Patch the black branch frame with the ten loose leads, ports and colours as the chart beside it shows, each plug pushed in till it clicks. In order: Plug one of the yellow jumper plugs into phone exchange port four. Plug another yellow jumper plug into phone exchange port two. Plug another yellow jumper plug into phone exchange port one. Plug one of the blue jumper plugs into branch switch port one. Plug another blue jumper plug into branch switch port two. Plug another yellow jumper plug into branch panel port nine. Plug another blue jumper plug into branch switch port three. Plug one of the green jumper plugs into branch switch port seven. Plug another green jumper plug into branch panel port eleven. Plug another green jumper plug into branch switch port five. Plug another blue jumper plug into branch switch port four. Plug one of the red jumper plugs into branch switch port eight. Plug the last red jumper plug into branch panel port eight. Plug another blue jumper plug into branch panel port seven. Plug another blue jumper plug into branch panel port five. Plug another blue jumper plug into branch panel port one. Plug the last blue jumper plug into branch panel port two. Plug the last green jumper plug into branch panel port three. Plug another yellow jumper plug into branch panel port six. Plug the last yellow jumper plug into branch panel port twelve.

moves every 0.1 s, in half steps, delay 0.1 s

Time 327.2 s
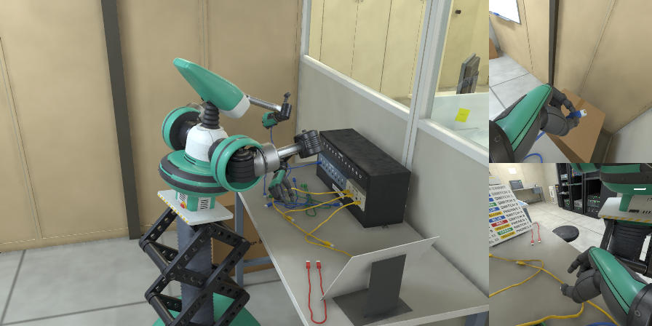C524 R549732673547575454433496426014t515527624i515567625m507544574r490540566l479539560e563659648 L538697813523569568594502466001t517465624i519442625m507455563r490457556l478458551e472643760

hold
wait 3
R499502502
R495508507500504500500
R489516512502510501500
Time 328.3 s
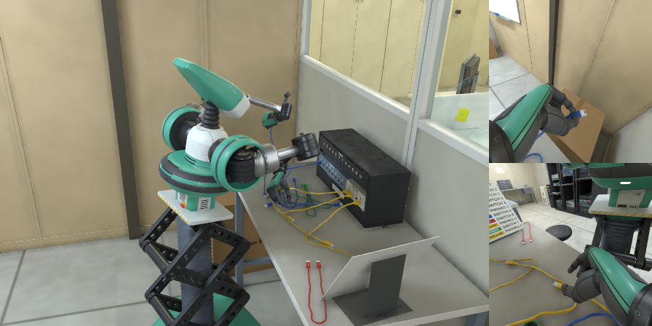C524 R545737677542576450426496433014t515527624i515567625m507544574r490540566l479539560e560664651 L538697813523569568594501466001t517465624i519442625m507455563r490457556l478458551e472643760

R492512509
hold
Lt504477491
hold
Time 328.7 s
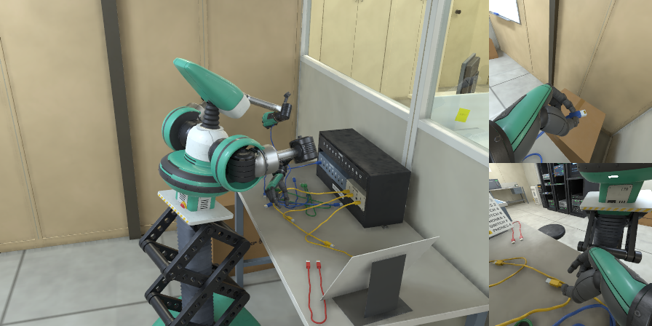C524 R543740680538576448422496438014t515527624i515567625m507544574r490540566l479539560e559667653 L538697813523569568594501466001t517465624i519442625m507455563r490457556l478458551e472643760

hold
hold
hold
hold
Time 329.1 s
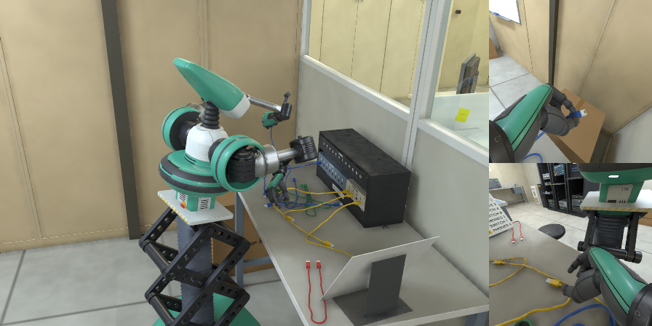C524 R543740680538576448422496437014t515527624i515567625m507544574r490540566l479539560e559667653 L538697813523569568594501466001t518465624i519442625m507455563r490457556l478458551e472643760

hold
R507504493t500502500i500498500
R513512485t500503500
R522520476500502500500t501511498i501490498m500500498r500500498l500500499
R525524471t500501500i500498500m499500500r499500500l501500500
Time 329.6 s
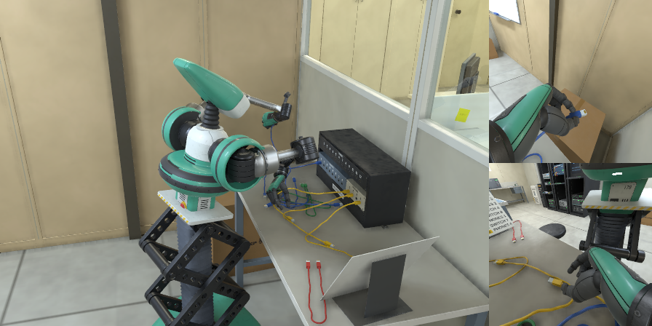C524 R545742678538576448422496438011t515529624i515566625m507544574r490540566l479539560e560667652 L538697813523569568594501466001t518465624i519442625m507455563r490457556l478458551e472643760

R524526473503502499500t500508498i501492498m500500499r500500499l500500499
R515526481t499496501i499503501m500500501r500500501l500500501
R510520490
R503514495
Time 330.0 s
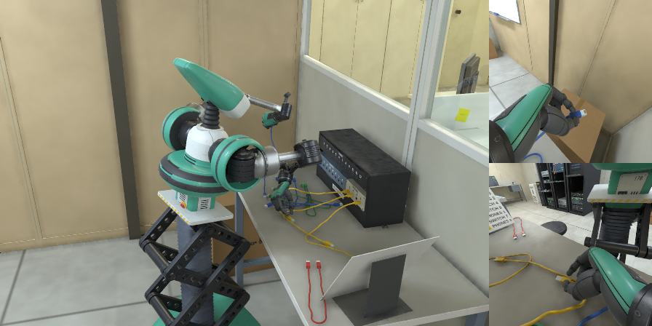C524 R549747673538577448421497439004t515533624i516561625m507544574r490540565l479539559e563669648 L538697813523569568594502466001t518465624i519442625m507455563r490457556l478458551e472643760

R501508498
hold
hold
hold
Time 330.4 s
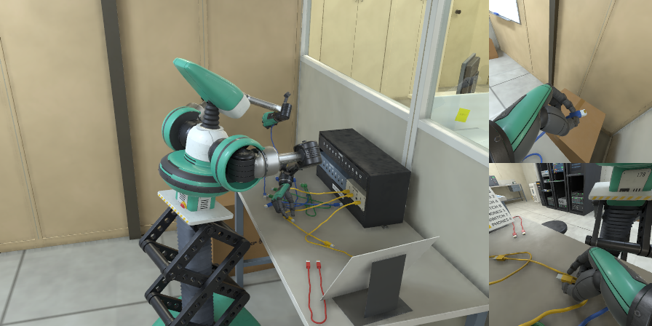C524 R550749673538577448421497439009t515530624i515563625m507544574r490540566l479539560e563670648 L538697813523569568594501466001t518465624i519442625m507455563r490457556l478458551e472643760

R498500499
R498502499
R500504500
R500504500
R500504500
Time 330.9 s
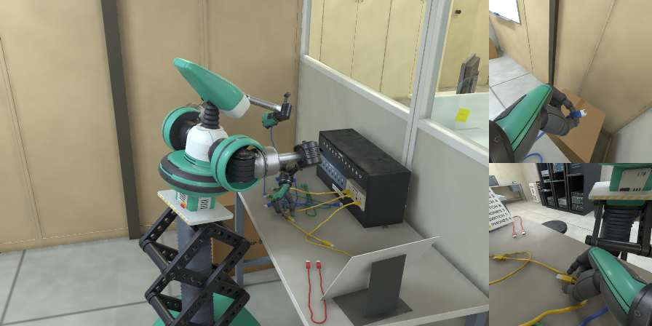C524 R550749673538577448421497439009t515530624i515563625m507544574r490540566l479539560e562670648 L538697813523569568594501466001t518465624i519442625m507455563r490457556l478458551e472643760

R500504500
R500504500
R500504500
R500504500
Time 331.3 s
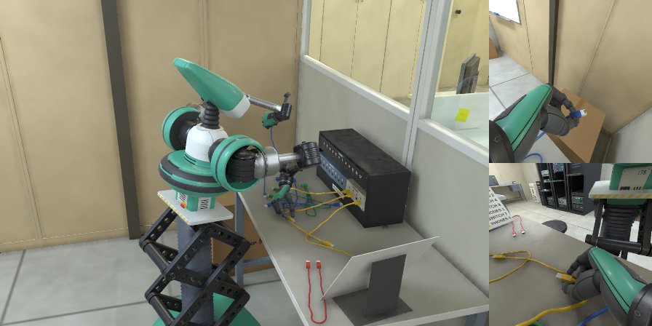C524 R550750673538577448421497439009t515530624i515563625m507544574r490540566l479539560e562671648 L538697813523569568594501466001t518465624i519442625m507455563r490457556l478458551e472643760

R500504500
hold
R500498500
hold
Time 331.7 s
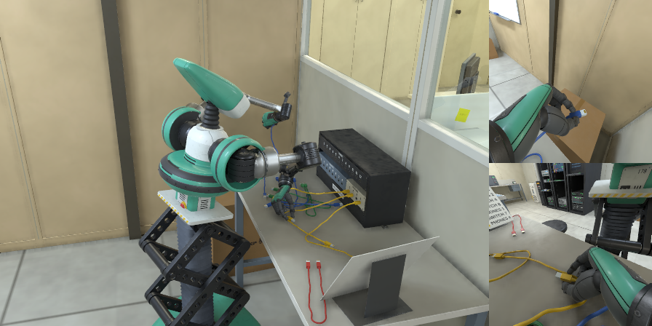C524 R550751673538577448421497439009t515530624i515563625m507544574r490540566l479539560e562671648 L538697813523569568594501466001t518465624i519442625m507455563r490457556l478458551e472643760

hold
hold
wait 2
Rt500505500i500495500
R499500497i501495500
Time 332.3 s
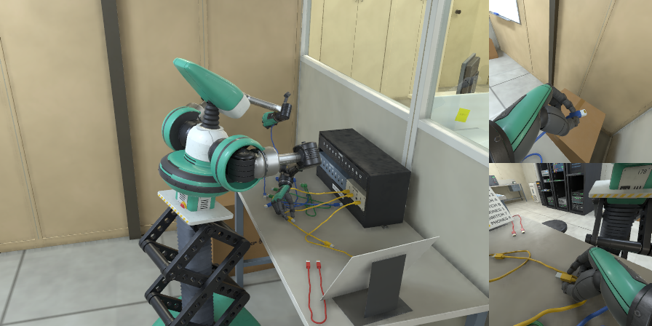C524 R550751673538577448421497439009t515530624i515564625m507544574r490540566l479539560e562671648 L538697813523569568594501466001t518465624i519442625m507455563r490457556l478458551e472643760

Rt500505500i501494500
R500500500t500505500i501494500
Rt501508498i501491498m500500499l500500499
Rt502518494i503481493m500500497r500500497l500500497
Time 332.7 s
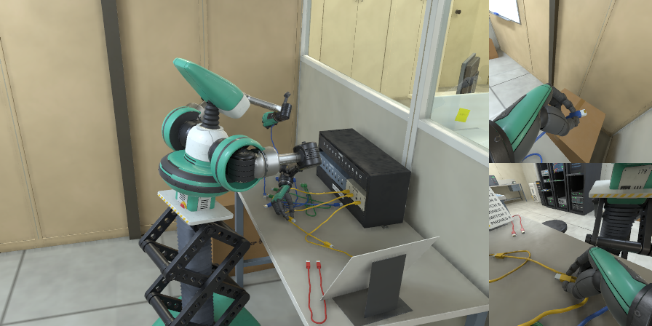C524 R550751673538577448421497439003t515533625i516560626m507544574r490540566l479539560e562671648 L538697813523569568594501466001t518465624i519442625m507455563r490457556l478458551e472643760

Rt503527489i505472487l501500497
Ri505473488m500500497r500500497
Rm500500497r500500497l501501497
Rm500500497r500500497
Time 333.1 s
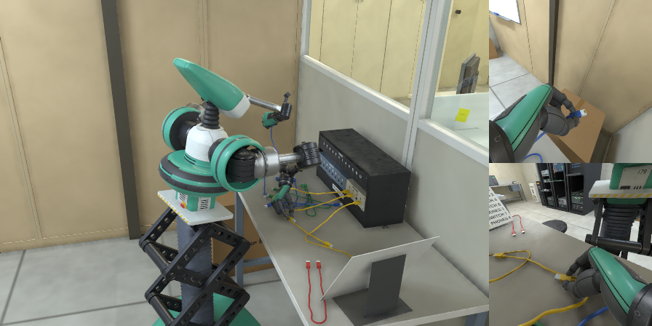C524 R550751673538577448421497439001t515535625i516558626m507544571r490540563l479539557e562671648 L538697813523569568594501466001t518465624i519442625m507455563r490457556l478458551e472643760

R500502500m500500497r500500497
Rm500500497r500500497l500500498
hold
Rm500500497r500501498l500500498
hold
Rm500500497r499501498l500501498
hold
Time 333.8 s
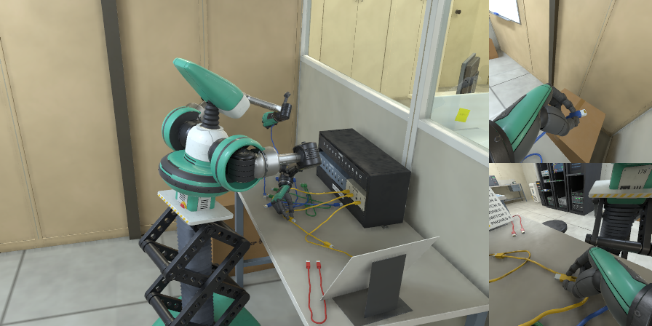C524 R550751673538577448421497439001t515535625i516558626m507544564r490541557l479540552e562671648 L538697813523569568594501466001t518465624i519442625m507455563r490457556l478458551e472643760

R503502502
R510500507m500501499r500502499l500501499
R516500511500500500500
R520500514
R518500513
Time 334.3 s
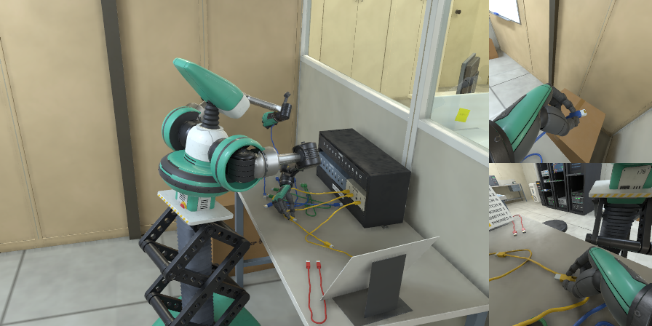C524 R551751674537577448421497439001t515535624i516558626m507545563r490542556l478542551e561672649 L538697813523569568594501466001t518465624i519442625m507455563r490457556l478458551e472643760

hold
hold
R500500500
hold
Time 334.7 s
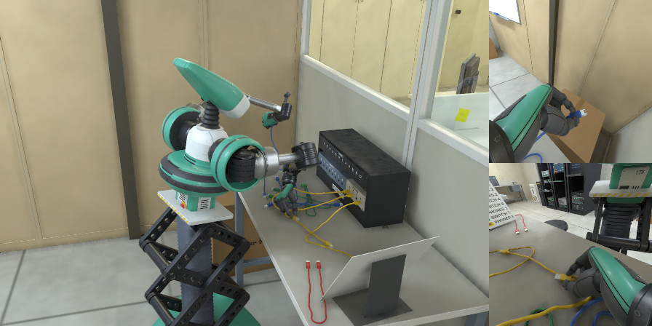C524 R554751676537577448421497439001t515535624i516558626m507545563r490543556l478542550e561672650 L538697813523569568594501466001t518465624i519442625m507455563r490457556l478458551e472643760

Rt503524491i505475489l500500501
Rt502515495i503485494m500500502r500500503
Rt501501499i501499498m500499507r500499504l501498505
Rt500495500i499505499r500498508l501498508
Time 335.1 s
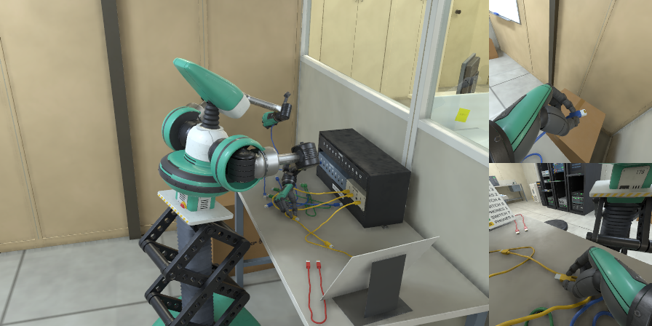C524 R554751676538577448421497439002t515535625i516558626m507545563r490543556l478542551e561672650 L538697813523569568594501466001t518465624i519442625m507455563r490457556l478458551e472643760

Rt500494500i498506499r500499504
Rt500495500m499500502l500499504
Rt500498500i499504500m499500502r500500502
Rm500500502
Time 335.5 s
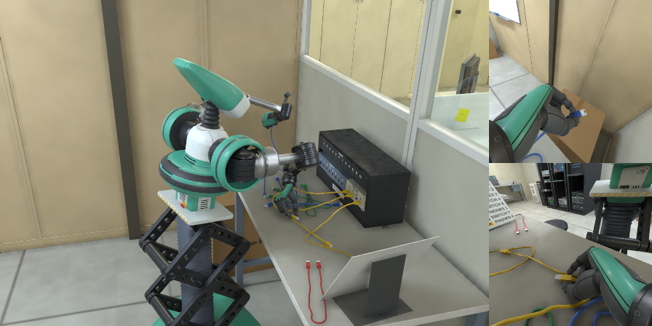C524 R554751676538577448421497439009t515530624i515563625m507544570r490541563l479539559e561672650 L538697813523569568594501466001t518465624i519442625m507455563r490457556l478458551e472643760

Rm500500502
Rm500500502r500500502
R500500500i499500501
Rm500500502
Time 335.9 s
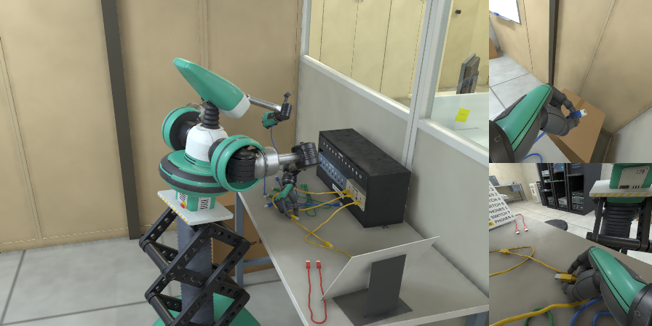C524 R554751676538577448421497439010t515529624i515565625m506544572r490541565l478539559e561672650 L538697813523569568594501466001t518465624i519442625m507455563r490457556l478458551e472643760

Rt500505500i500498500
Ri501494500
Rt500505500i501494500
Rt500505500i501494500
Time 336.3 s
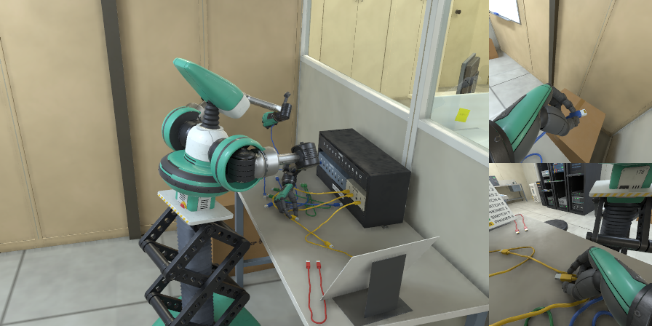C524 R554751676538577448421497439006t515533624i515564626m506544574r490541566l478539559e561672650 L538697813523569568594501466001t518465624i519442625m507455563r490457556l478458551e472643760

Rt500505500i500495500
Rt500508498i501490497m500499499r500500499
Rt502518494i503480493m500500497r500500497l501501498
Rt503527489i505471488
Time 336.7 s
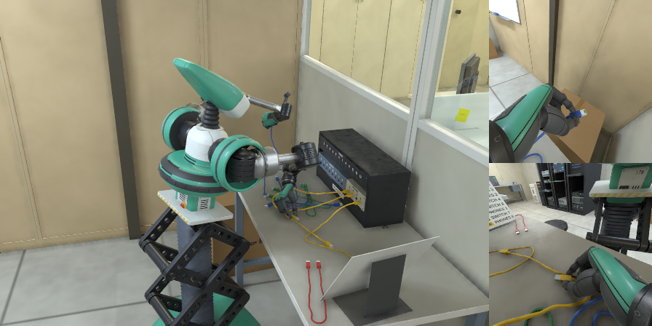C524 R553751676537577448421497439002t515535625i515560627m506544574r490541566l478539559e561672650 L538697813523569568594501466001t518465624i519442625m507455563r490457556l478458551e472643760

Rm500500497r500500497l501501497
Rt503526489i505473488m500500497r500500497
Rm500500497l500500498
Ri504473488m500500497r500500497l500500498
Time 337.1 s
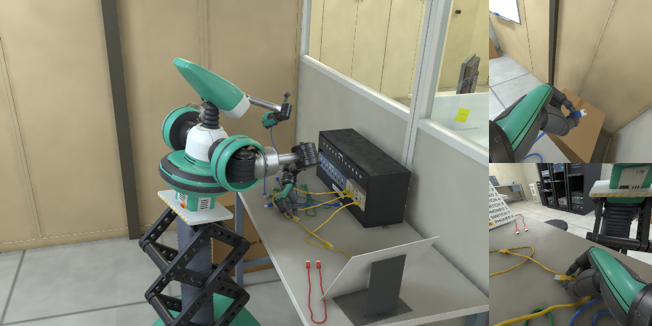C524 R554751676538577448421497439000t515536625i516558626m506544570r490541562l479540556e561672650 L538697813523569568594501466001t518465624i519442625m507455563r490457556l478458551e472643760

hold
R500498500m500500497r500500497l500501498
R500492500
R501486498m500500497r500501497l500501498
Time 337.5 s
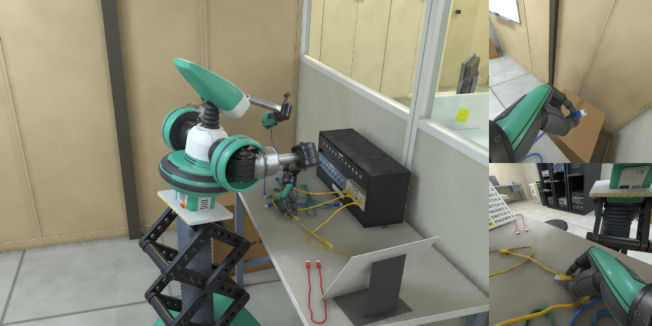C524 R554751676538577448421497439000t515536625i517558626m506544567r490541559l479540554e561672650 L538697813523569568594501466001t518465624i519442625m507455563r490457556l478458551e472643760

R504486498
R512488496m500501498l500501498
R521492495m500501498r499501499
R527498492
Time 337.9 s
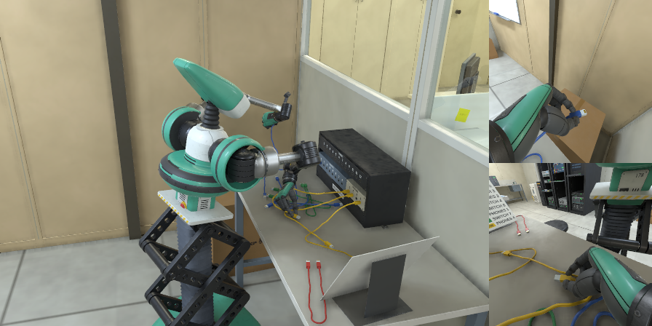C524 R555748675538577448421497439001t515536625i517558626m507544564r490542557l478541552e562670649 L538697813523569568594501466001t518465624i519442625m507455563r490457556l478458551e472643760

R530504492
R525508493
R512512496
R504512498
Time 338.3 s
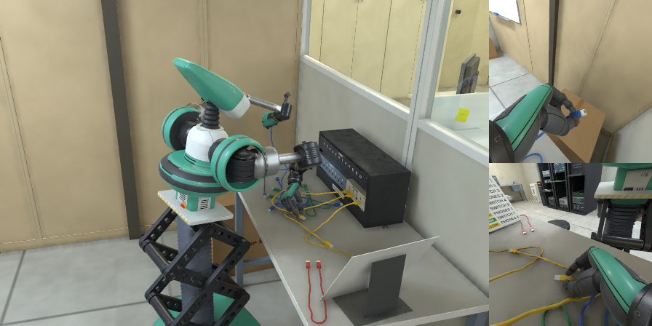C524 R560749674537577448421497439001t515536625i517558626m507545563r490542556l478542551e563671647 L538697813523569568594501466001t518465624i519442625m507455563r490457556l478458551e472643760

hold
R500502500
hold
hold
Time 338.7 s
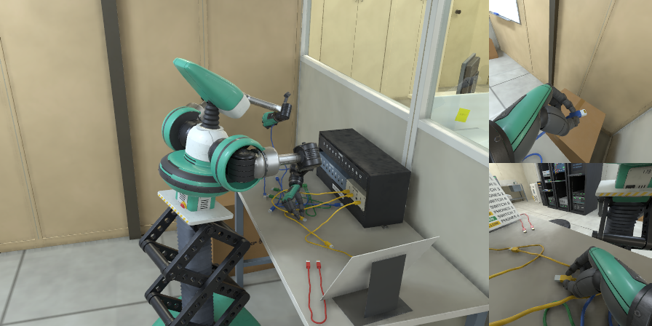C524 R561750674538577448421497439001t514536625i517558626m507545563r490542556l478542551e562672648 L538697813523569568594501466001t518465624i519442625m507455563r490457556l478458551e472643760

Rr500501500
Rt502518493i502481492m500500502r500500502l500499501
Rt501503498i500496497m500499505r500498506l501499502
Rt501492500i499507499m500497508r500498505l501498507
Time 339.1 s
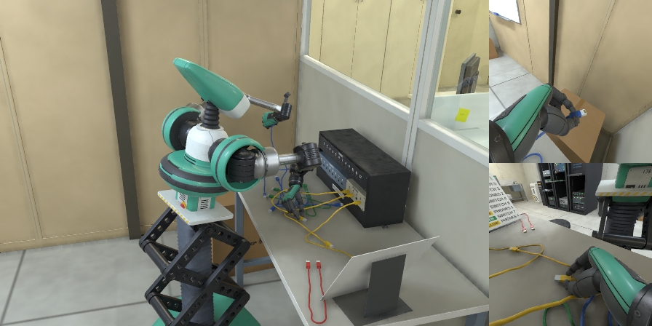C524 R561751674538577448421497439002t514535625i516558626m507545564r490542557l478541551e562672648 L538697813523569568594501466001t518465624i519442625m507455563r490457556l478458551e472643760

Rt501491500i499509500m500499508r500499507l501498505
Rt501491500i499509500l500499503
Rt500496500i500504500m500501503r500500504l500500502
Rm500500502l500500502
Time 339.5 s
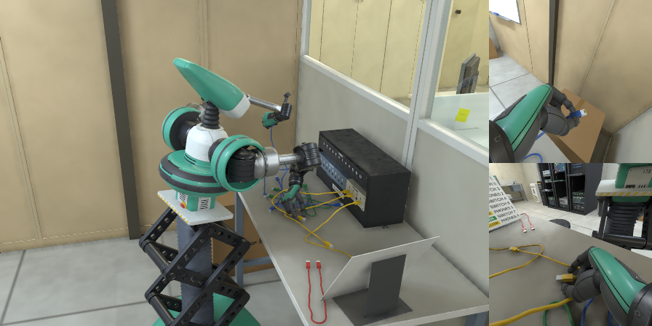C524 R561751674538577448421497439014t515526624i515567625m507544572r490540565l478539557e562672648 L538697813523569568594501466001t518465624i519442625m507455563r490457556l478458551e472643760

Rt500501500i500499500
hold
R499498502l501500501
R493488507
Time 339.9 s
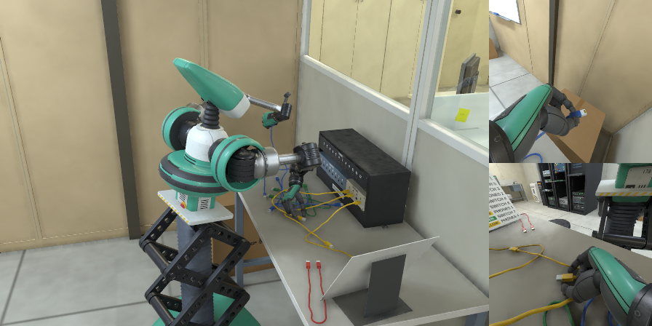C524 R561751674538577448421497439014t515527624i515567625m507543574r490540566l478539559e562672648 L538697813523569568594501466001t518465624i519442625m507455563r490457556l478458551e472643760

R487476515
R486470520
R486470520
R492482512
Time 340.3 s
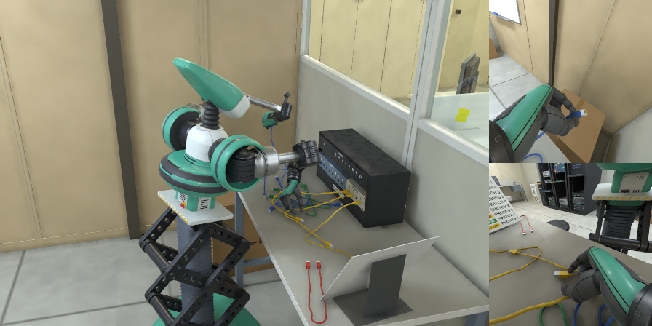C524 R559746677538577448421497439014t515527624i515567625m507543574r490540566l479539560e562670649 L538697813523569568594501466001t518465624i519442625m507455563r490457556l478458551e472643760

Lt504477490
R500500500
hold
hold
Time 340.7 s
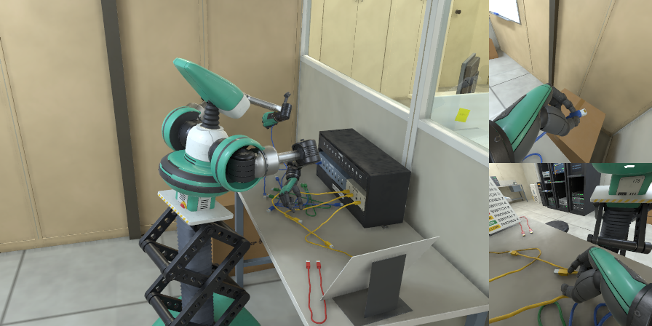C524 R558744678538577448421497439014t515527624i515567625m507543574r490540566l479539560e561669650 L538697813523569568594502466001t519465624i519442625m507455563r490457556l478458551e472643760

hold
hold
hold
hold
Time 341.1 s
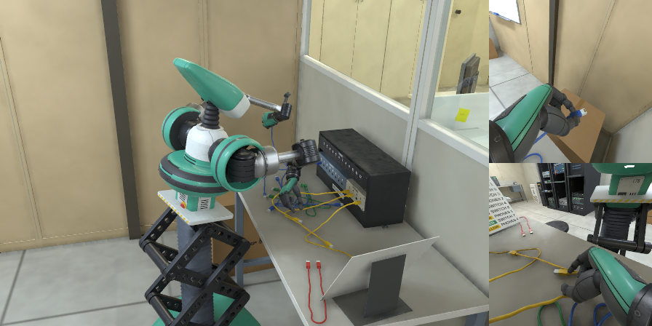C524 R558744678538577448421497439014t515527624i515567625m507543574r490540566l479539560e561669650 L538697813523569568594501466001t520465624i518442625m507455563r490457556l478458551e472643760

Lt501477491
hold
hold
hold
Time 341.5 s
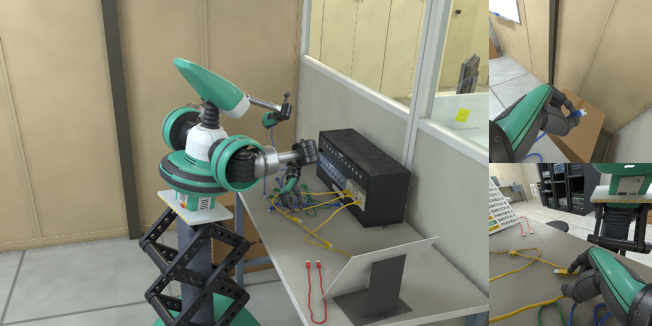C524 R558744678538577448421497439014t515527624i515567625m507543574r490540566l479539560e561669650 L538697813523569568594501466001t519465624i518442625m507455563r490457556l478458551e472643760

hold
hold
hold
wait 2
R494500488500492500500t500503500i500497500
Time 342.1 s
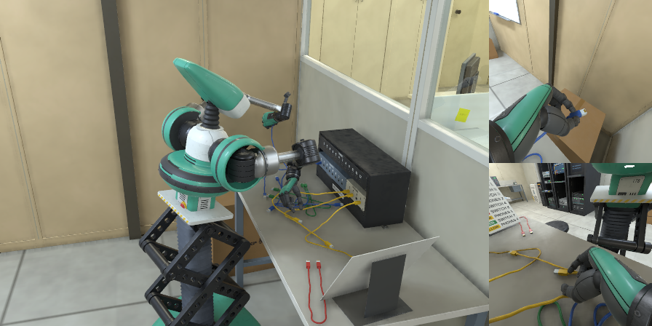C524 R558744678538577448421497439014t515527624i515567625m507543574r490540566l479539560e561669650 L538697813523569568594501466001t519465624i518442625m507455563r490457556l478458551e472643760

R487502476497484501500t500504499i500496499
R484504467497480501500t501511497i502489497m500500498r500500498l500500498
R487510466499480502500t500501500i500498500m499500500r500500499l500499500
R494518474500486500500t500507499i501494499m500500499r500500498l500500499
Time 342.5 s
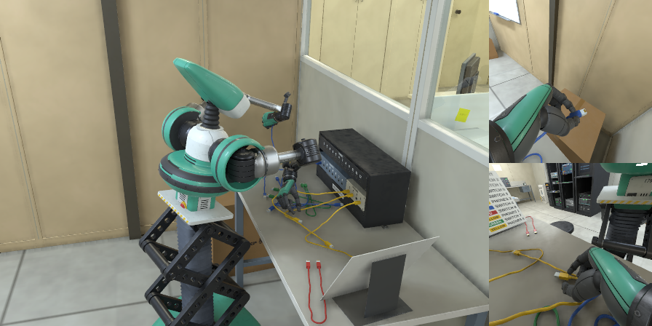C524 R556745674542576451427496432006t515531623i516562624m507543574r490540566l479539559e562668648 L538697813523569568594501466001t519465624i518442625m507455563r490457556l478458551e472643760

R500524486t501511496i502489496m500500497r500500497l500500498
R505522493t499497501i499503501m500500501r500500501l500500501
R503516495t499492502
R502508497i497511504
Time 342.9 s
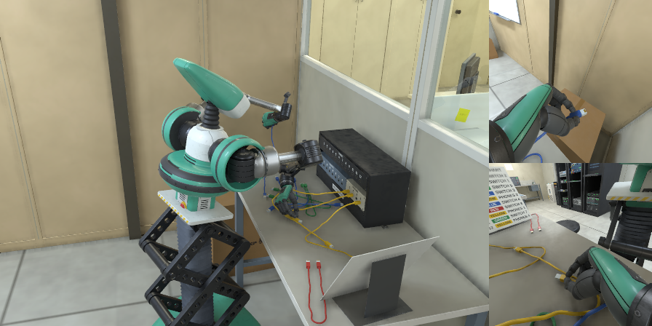C524 R556749671545576453432496427000t516539621i517553622m506543571r490540564l479539558e563669647 L538697813523569568594501466001t519465624i518442625m507455563r490457556l478458551e472643760

Rt500500501i498508503
Rt500505500i498505503
Rt500506500i499504503
Rt500505500
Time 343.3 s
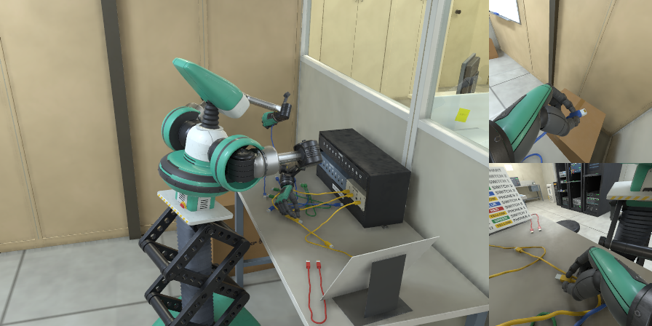C524 R556749671545576453431496427000t515533624i517553623m506543574r490540566l478539560e563669647 L538697813523569568594501466001t519465624i518442625m507455563r490457556l478458551e472643760

Rt500504500i499503502 Lt500477490
Rt500504500i499502502
Rt499500500
R504512498t500499500i499501502
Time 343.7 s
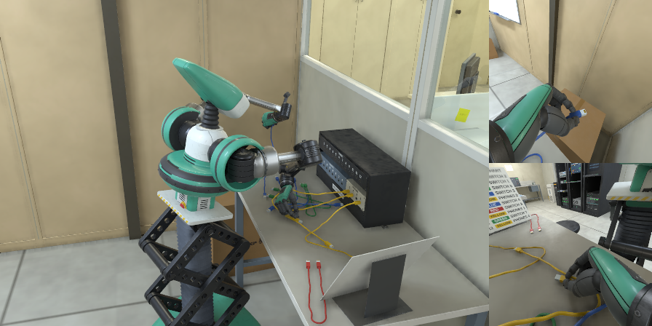C524 R556749670545576453431496427000t515537625i517551623m506543574r490540566l478539560e563669647 L538697813523569568594501466001t518465624i518442625m507455563r490457556l478458551e472643760

Ri499500502
Rt500503499i499502501
Rt501512497i501497498m500500499r500500499l501501499 Lt503477491
Rt501516496i501494497m500500497r500500497l501501498
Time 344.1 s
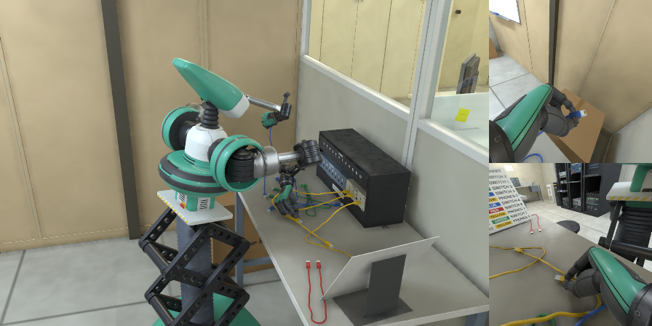C524 R556749670545576453431496427000t515536625i517548625m506543574r490540566l478539560e563669647 L538697813523569568594501466001t517465624i519442625m507455563r490457556l478458551e472643760

Rt501514497i501496498l501500497
Rm500500497r500500497l500500498
Rt501514497i500496499
R504512498
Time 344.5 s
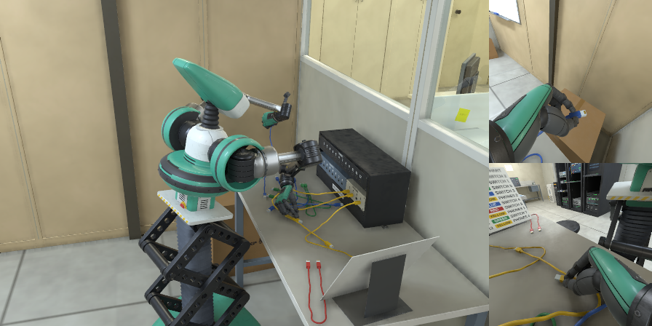C524 R556749671545576453431496427000t515537625i518547624m506543571r490540563l479539557e563669647 L538697813523569568594501466001t517465624i519442625m507455563r490457556l478458551e472643760

Ri500495498
Rt501514496i501493497
Rt501506498i500501500 Lt504477491
Rt501511496i500496498m500500501r500500501
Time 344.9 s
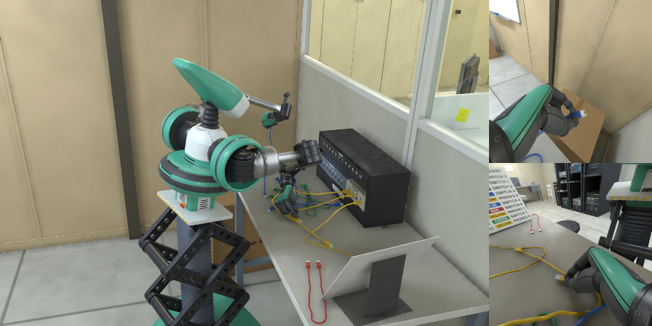C524 R556749671545576453431496427000t515539626i517549625m506543570r490540562l479539557e563669647 L538697813523569568594501466001t517465624i519442625m507455563r490457556l478458551e472643760

Rt501514495i500493497
Rt501515495i501491497m500500499r500501499l500500499
Rt502515495
R501508498t501512496i501494498
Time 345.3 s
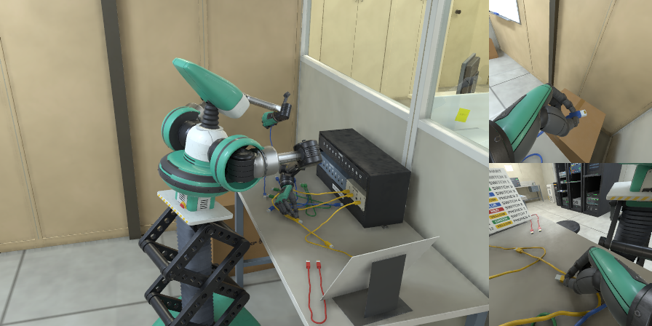C524 R556749670545576453431496427000t514539625i517549625m506543570r490540563l479539557e563669647 L538697813523569568594501466001t517465624i519442625m507455563r490457556l478458551e472643760

R499498497t501509497i500498499m500500502r500500502l501500502
R492480504t501500499i499506501m500500505r500499503l501500503
R481458514t501493499i498513501r500499503l500500503
R475452519t501488499i498518500r500500502
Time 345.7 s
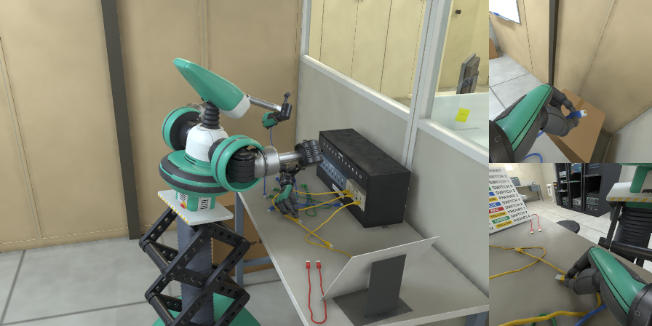C524 R556748671545576454432496427000t514539625i517549625m506543572r490541564l479539558e563668647 L538697813523569568594502466001t517465624i519442625m507455563r490457556l478458551e472643761

R477462516i498515500r500500502
R485478511r500500501
Ri500503500
hold
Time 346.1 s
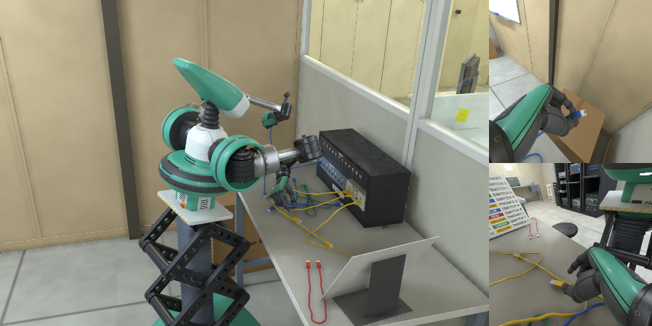C524 R551740674545576454432496427013t515527624i515566626m506543574r490540566l478539559e562664648 L538697813523569568594501466001t517465624i519442625m507455563r490457556l478458551e472643760

hold
Lt504477490i501522490
hold
hold
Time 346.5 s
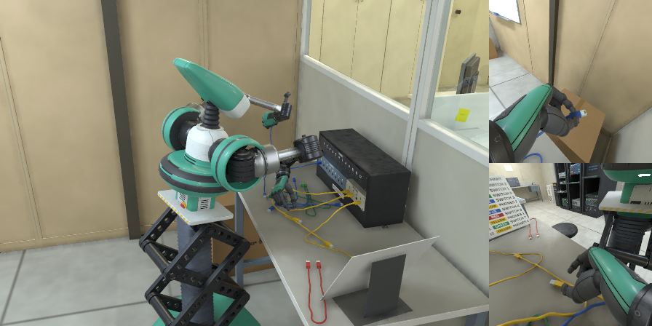C524 R551740674545576454431496427014t515527624i515567625m506543574r490540566l478539559e562664648 L538697813523569568594501466001t517465624i519442625m507455563r490457556l478458551e472643760

hold
Lt504477491i498523489
hold
hold
